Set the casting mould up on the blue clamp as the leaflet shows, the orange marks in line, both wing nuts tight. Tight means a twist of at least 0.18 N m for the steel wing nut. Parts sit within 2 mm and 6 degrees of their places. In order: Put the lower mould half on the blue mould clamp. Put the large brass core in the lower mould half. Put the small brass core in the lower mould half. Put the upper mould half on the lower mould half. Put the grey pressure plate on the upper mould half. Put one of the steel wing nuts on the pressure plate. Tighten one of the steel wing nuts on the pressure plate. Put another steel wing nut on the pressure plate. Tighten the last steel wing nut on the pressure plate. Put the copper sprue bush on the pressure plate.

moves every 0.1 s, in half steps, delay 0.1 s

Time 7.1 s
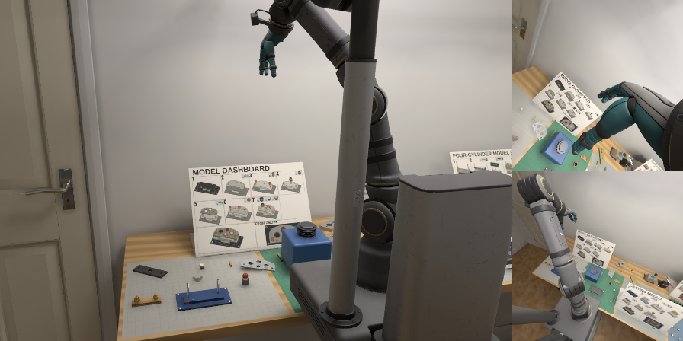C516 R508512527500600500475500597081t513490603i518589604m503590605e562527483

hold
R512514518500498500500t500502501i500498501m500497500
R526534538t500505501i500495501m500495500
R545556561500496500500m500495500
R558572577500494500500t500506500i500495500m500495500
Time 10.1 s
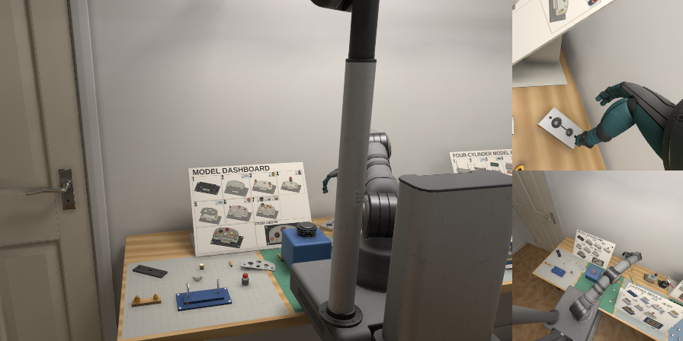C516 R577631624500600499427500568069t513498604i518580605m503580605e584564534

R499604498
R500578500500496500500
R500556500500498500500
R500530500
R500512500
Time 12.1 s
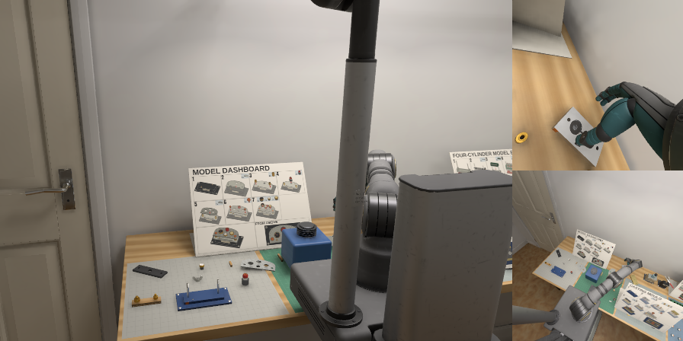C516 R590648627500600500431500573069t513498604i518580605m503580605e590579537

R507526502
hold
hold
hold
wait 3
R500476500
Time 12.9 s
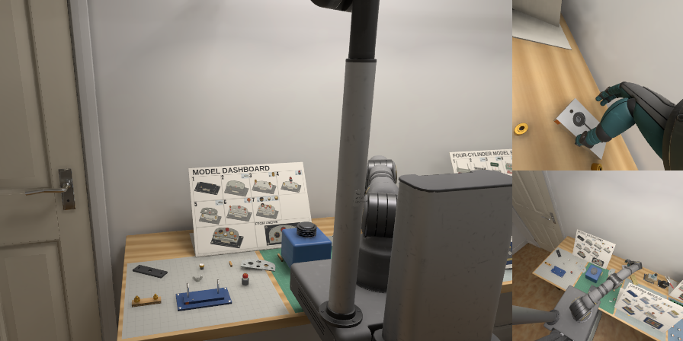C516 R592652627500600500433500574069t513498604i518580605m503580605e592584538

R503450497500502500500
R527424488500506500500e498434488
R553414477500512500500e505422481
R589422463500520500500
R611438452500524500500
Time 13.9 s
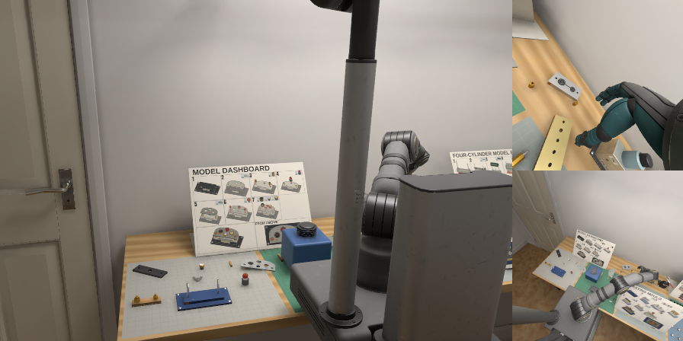C516 R626628613499600500455500589069t513498604i518580605m503580605e600561528

R595470461499516498500
R572478471499510498500
R552486478500506500500
R528492487
R512496495
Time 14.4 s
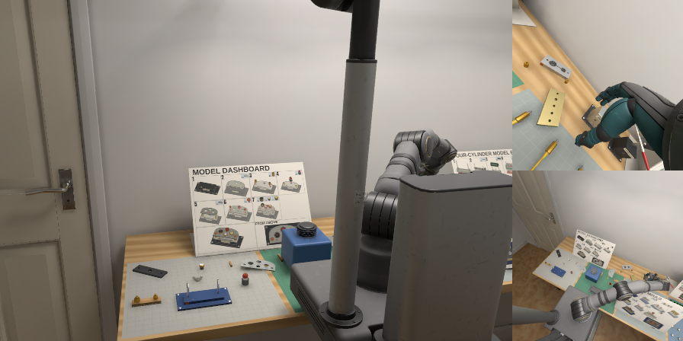C516 R645623605500600500465500594069t513498604i518580605m503580605e607560524

hold
hold
hold
B501499504
B502498516
B505495533
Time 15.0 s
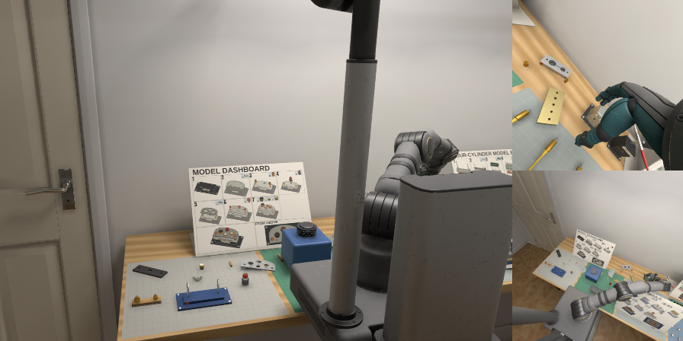C516 R645622606500600500464500593069t513498604i518580605m503580605e608561524

B507493549
B509491560
R500500500 B510491566
B510491567
B509491563
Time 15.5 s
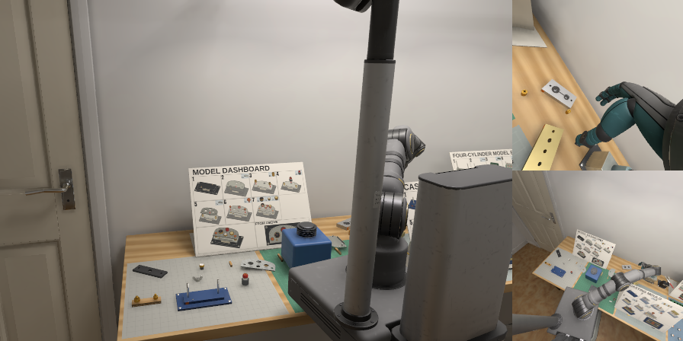C516 R617623621500600500446500584069t513498604i518580605m503580605e598561532

B508492553
B506494538
B503497521
hold
hold
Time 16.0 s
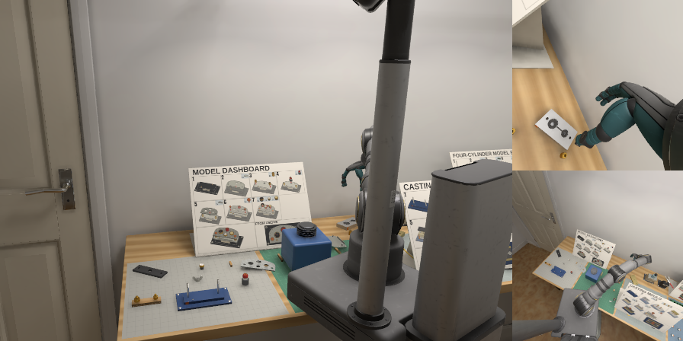C516 R595623629500600500434500576069t513498604i518580605m503580605e588560539

hold
hold
R500520500
R500546500
R498580501
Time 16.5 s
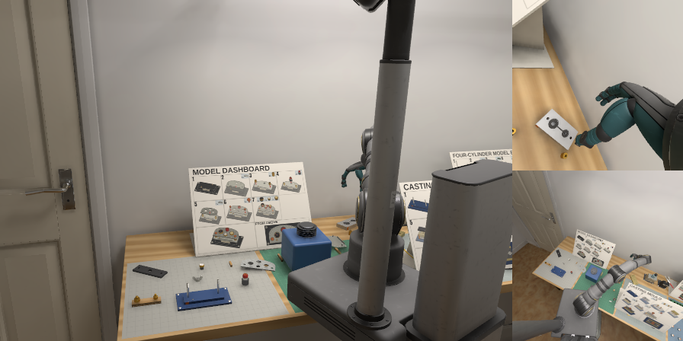C516 R596625628500600500435500576069t513498604i518580605m503580605e588561539

R498600501
R497606499
R499598498
R497580499
R497558499
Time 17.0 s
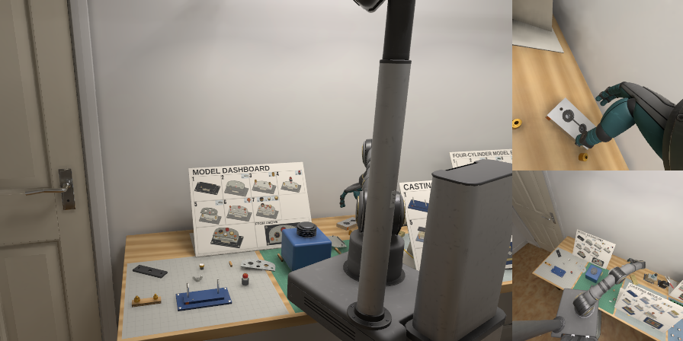C516 R595646628500600500435500576069t513498604i518580605m503580605e590569542

R498532501
R500512500
hold
R500500500
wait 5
R498498501
hold
hold
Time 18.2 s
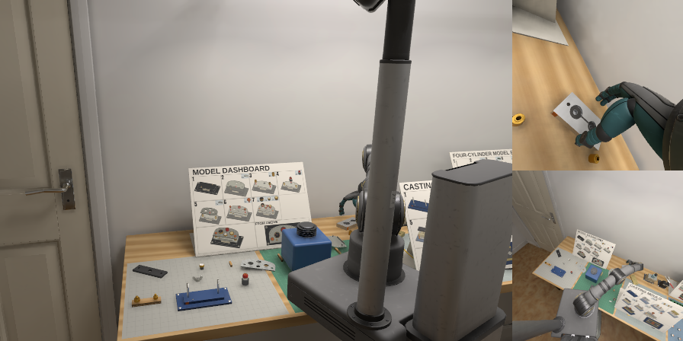C516 R595652628500600500435500576069t513498604i518580605m503580605e591573543

hold
R498516501
R497530499
R497538499
R500534500
R500522500
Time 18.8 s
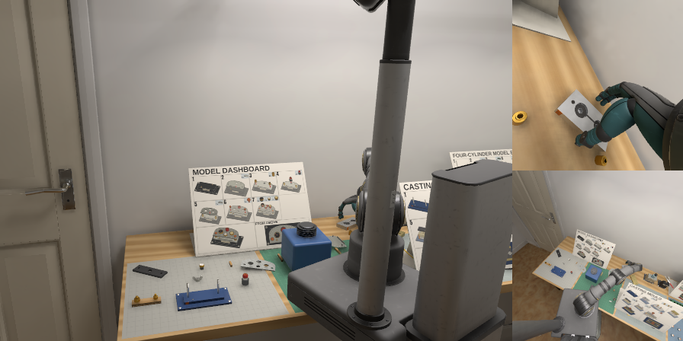C516 R595657628500600500435500576069t513498604i518580605m503580605e591576544

hold
hold
hold
Rt500504500i500497500m500497500
Rt500506500i500495500m500495500
Ri500495500m500495500
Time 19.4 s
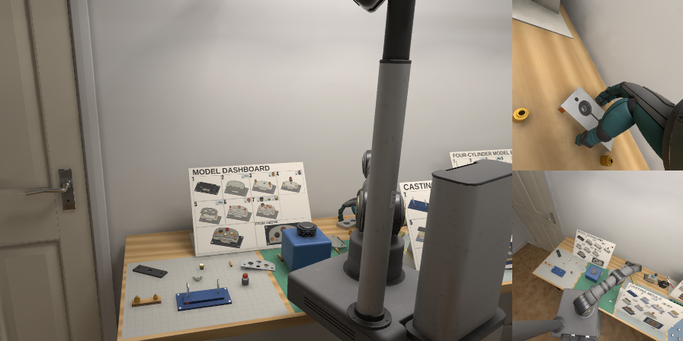C516 R595659628500600500435500576066t513500604i518579605m503579605e592578544

Rt500506500i500495500m500495500
Rt500505500i500495500m500495500
Rt500505500i500495500m500495500
Rt500501500i500495500m500495500
Ri500495500m500495500
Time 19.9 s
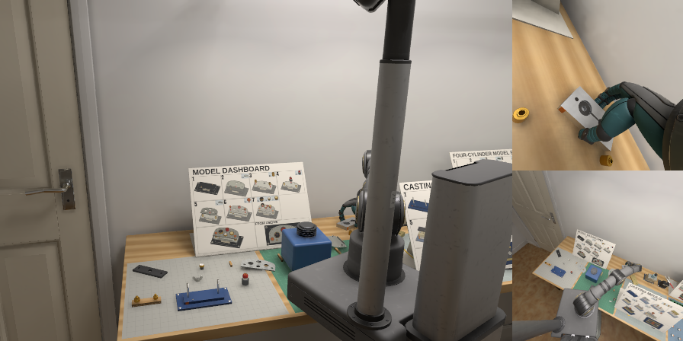C516 R595659628500600500435500576051t513507604i518571605m504571605e592578544

Rt500499500i500495500m500495500
Ri500495500m500495500
Rt500502500i500499500m500499500
Rt500513499i500495499m500498499
Rt501523497i500489498m500495498
Rt502529495i500484497m500492498
Rt502527495
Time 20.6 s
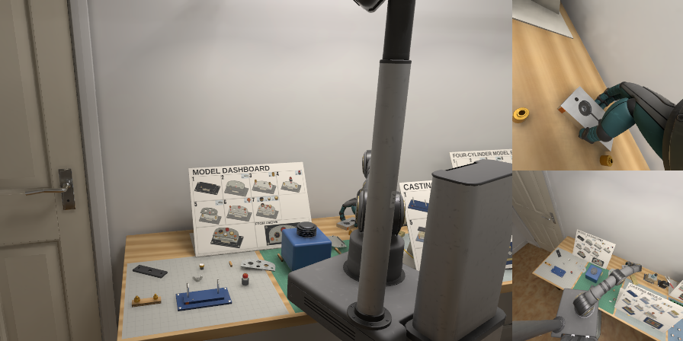C516 R595660628500600500435500576045t513509604i518566605m504567605e592578544

Rt502528495i499482497m500489498
hold
Ri499482496
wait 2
R500472500
R500440500
R500398500
R499374498500502500500
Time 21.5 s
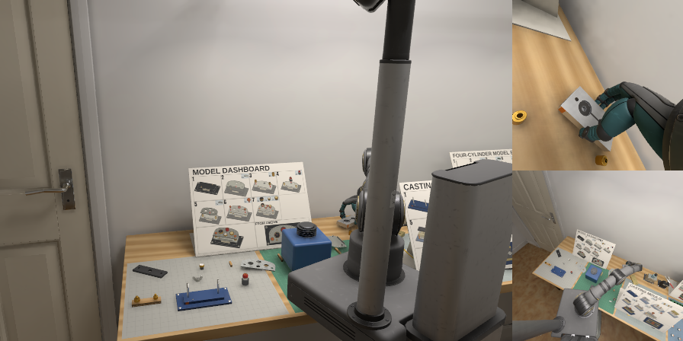C516 R595655628500600500435500576044t513509605i518565605m503566605e591575543

R498356501500504500500
R498350501500504500500
R497348499498504501500
R499348498497506499500e483456481
R500348500500506500500e486468484
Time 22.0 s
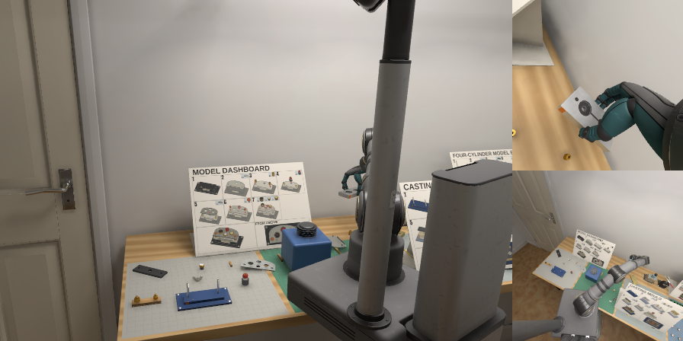C516 R595624628500600500437500577044t513509605i518565605m503566605e588559538

R495350498500506500500
R486354486500506500500
R468366469500506500500
R440400443500506500500
R416438417498506501500
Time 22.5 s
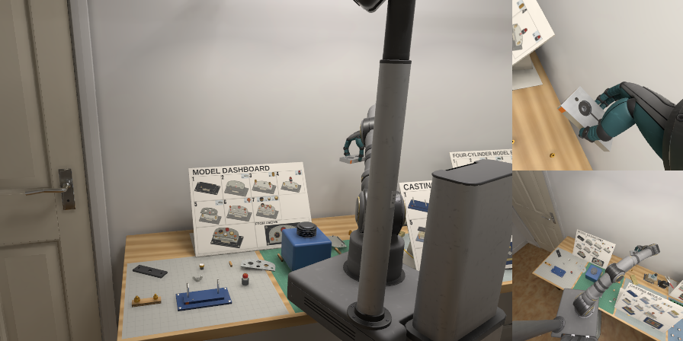C516 R593590626500600500441500580044t513509605i518565605m503566605e585551533

R401472399498506501500
R395490393500508500500
R394498391500508500500
R394500391498506501500
R395500393498506501500
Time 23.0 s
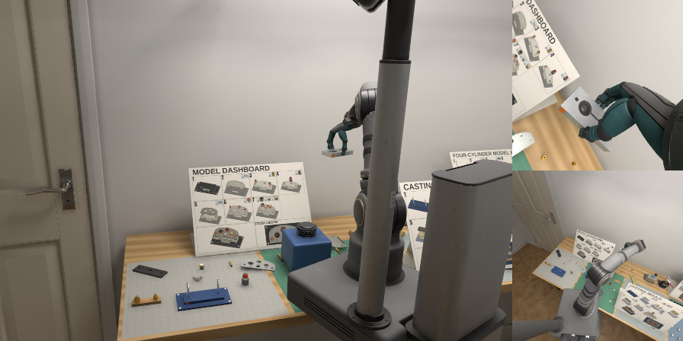C516 R571582604500600501446499584044t513509605i518565605m503566605e574530507

R395500393497506499500
R393498395497508499500
R393498395498508501500
R393498395498508501500
R395498395498508501500
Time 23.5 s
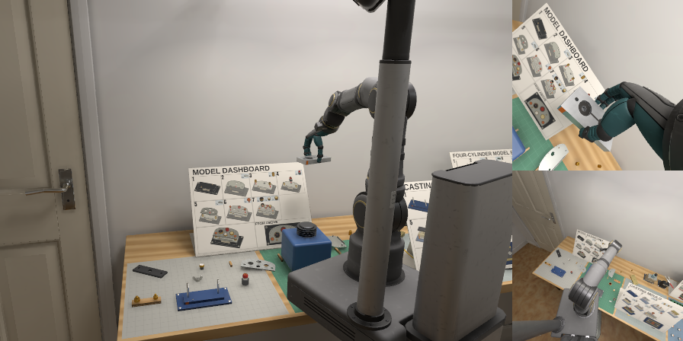C516 R547583579500600501451500587044t513509605i518565605m503566605e577525482

R395498395498508501500
R395498395498508501500
R395498395498508501500
R395498395498508501500
R393500395498508501500
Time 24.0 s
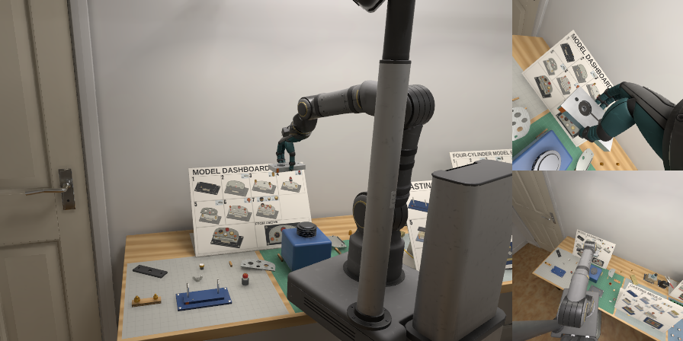C516 R522582554500600500456500590044t513509605i518565605m503566605e580526468

R393500395498508501500
R393498395499508503500
R396498397499508503500
R396500397498508501500
R397500399498508501500e458492542
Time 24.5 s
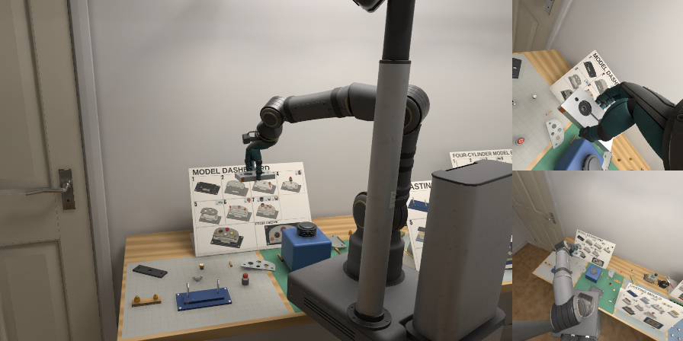C516 R498582530500600501462500593044t513509605i518565605m503566605e576527465

R406500406498506501500
R417500415498504501500
R423504421499504503500e441508652
R420528424499504504500e411530650
R422566430501506502500
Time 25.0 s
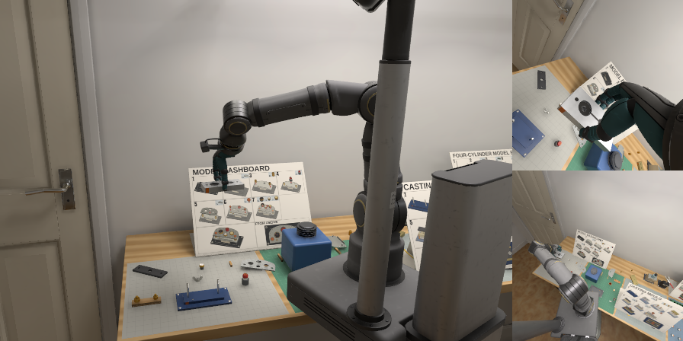C516 R477583508501600500467501594044t513509605i518565605m503566605e566526485

R444610450500506500500
R474634473501506502500
R495646491499504503500
R502648499499504503500e445542526
R503646503498504501500e442548527
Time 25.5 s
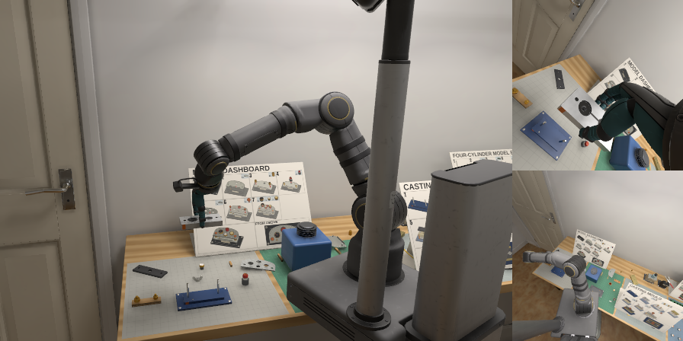C516 R466607497500600501472499596044t513509605i518565605m503566605e545535500

R503638503t501528494m501491498e442552522
R503618503500502500500e448548514
R505596502500502500500
R503570503
R503548503
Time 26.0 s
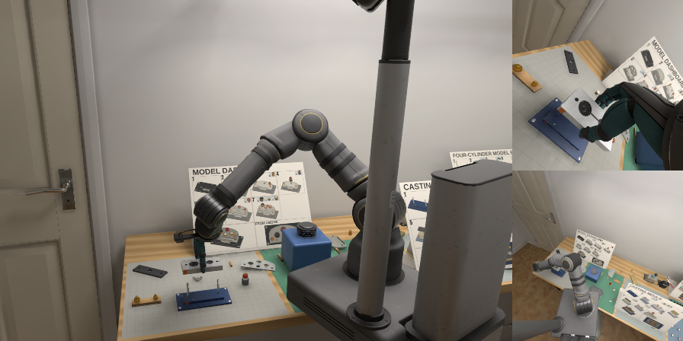C516 R466637497500600501474500597044t513509605i518565605m504566605e532547505

hold
R503506501
hold
hold
R501498502
hold
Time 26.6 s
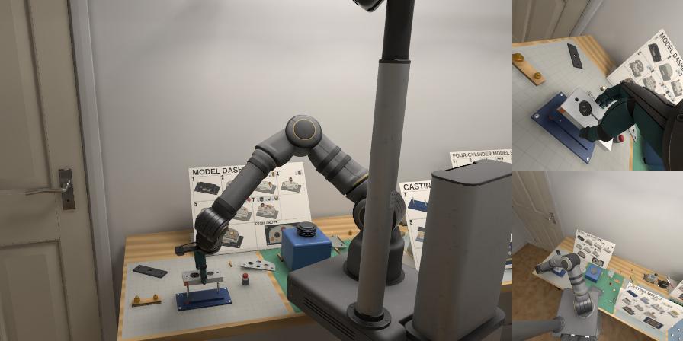C516 R466643497500600500474500597044t512509605i518565605m504566605e530550505

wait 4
R505496502
hold
hold
Rt503528494m499491498
hold
hold
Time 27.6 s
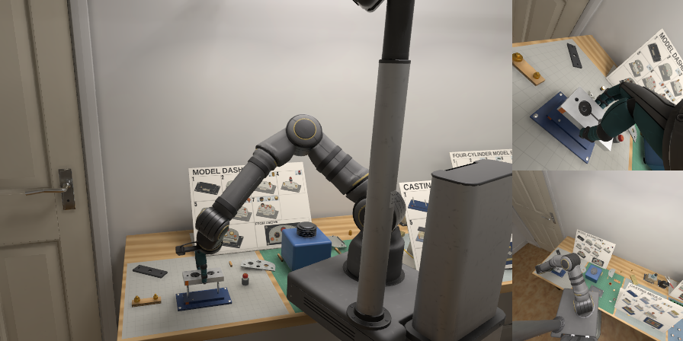C516 R466643497500600500474500597044t513509605i518565605m504566605e530549505

R501500502
R501502502499504498500
R499506503499504496500
R499508503
R501510502
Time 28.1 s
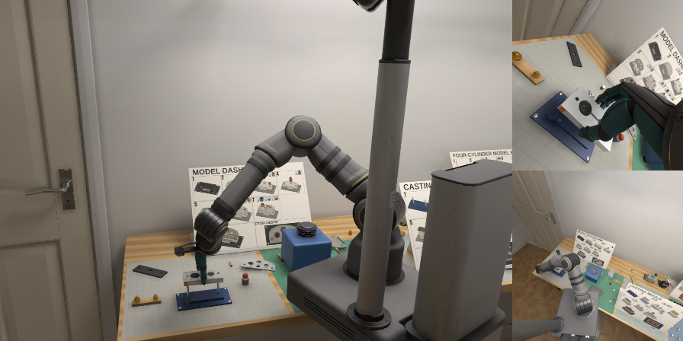C516 R466644497501600500476500597044t514509605i517566605m503566605e529550505

R503512501
R503512501
R503516501
R501498502
hold
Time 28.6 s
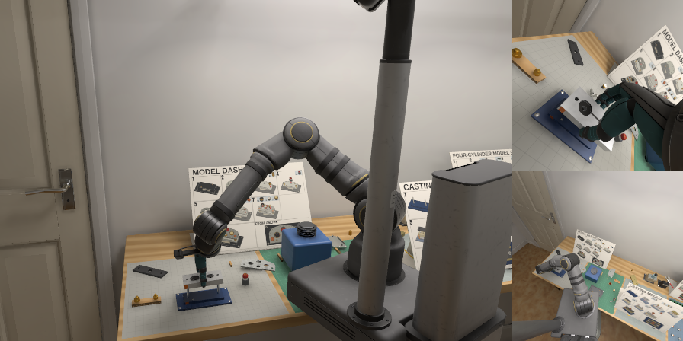C516 R466646497502600500476501597044t514509605i517566605m503566605e528552505

hold
hold
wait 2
R501486502t501528494m501491498
R503482501499500504500
R504486505497498516500
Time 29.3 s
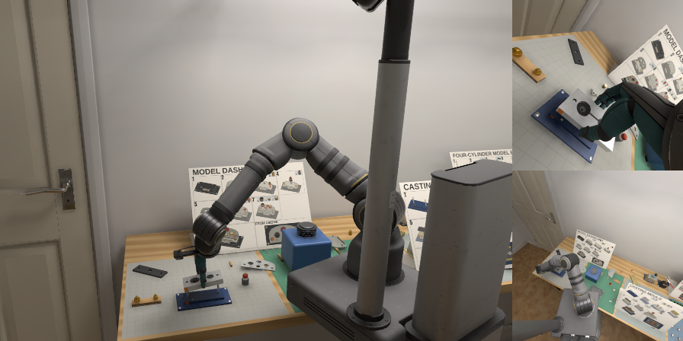C516 R466646497502600500476501597044t513509605i517565605m503566606e528551505

R508494506494496525500
R508504504495496521500t501514496i500489498m500490498
Rt498487505i501509504m500502502
R502502499499498503500t498489506i501506504m500499502
Rt499492505i500502503m500498502
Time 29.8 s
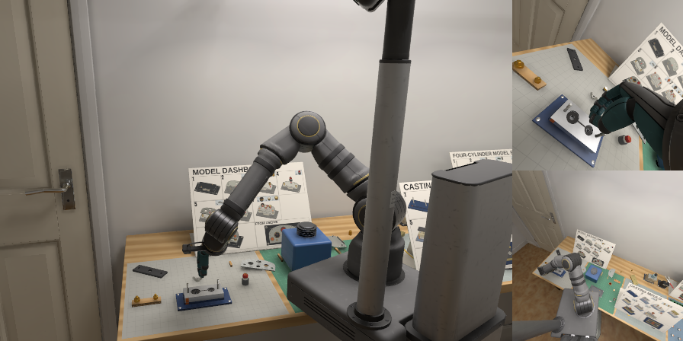C516 R466644498489599497474500596003t514536600i517548603m504554603e532547505

Rt500502501
Rt500506500i500494500m500495500
Rt500507500i500493500m500494500
Ri500493500m500494500
Rt500505500i500493500m500494500
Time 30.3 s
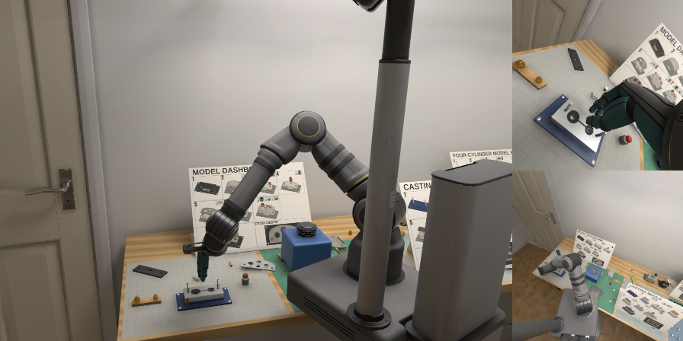C516 R466645498489599497473500596006t513531605i518548606m504550606e532547505

Rt500504500m500494500
Rt500506498i500494498m500498499
Rt501513495i499492497m500496498
Rt501508498i499496499m500498499
Rt501505499i499498499m500499500
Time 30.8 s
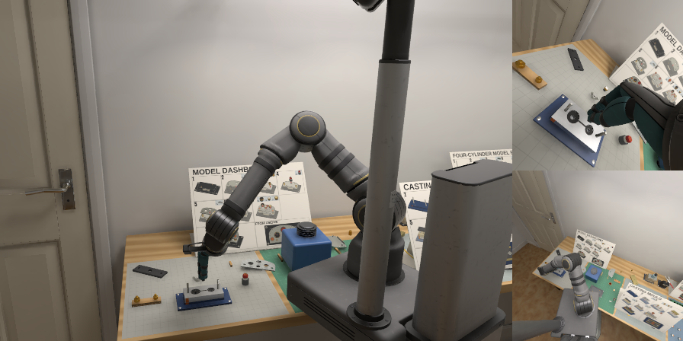C516 R466645498489599497473500596000t512536605i518541605m504543605e532547505

Ri500498499
Rt501504499i500498499
Rt501504498i500497499
hold
hold
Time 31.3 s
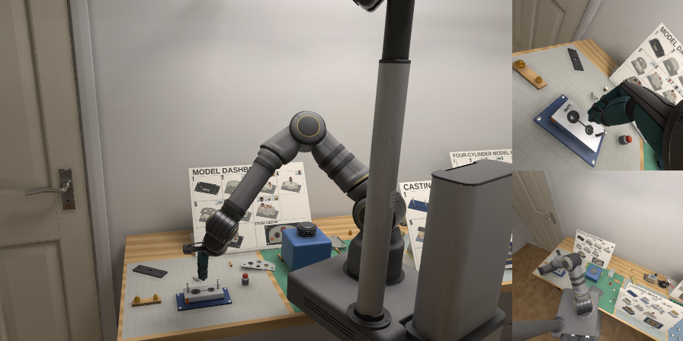C516 R466645498489599497473500596000t512536605i518543606m504543605e532547505

R501486502t501505499
R501474502
R501460502
R503458501t501504499
R503470501i500497499
